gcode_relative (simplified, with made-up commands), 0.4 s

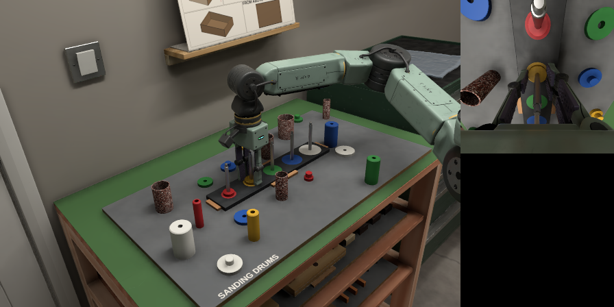R 685 165 43, 0 0 -100, 100 0 0, 33. Base. Camera 43 733 579, 69 -54 -48, -65 -76 -7

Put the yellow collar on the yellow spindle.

G91 G1 X-0.1 Y0.1 Z0.3 A0.0 B0.0 C0.0 S45.3
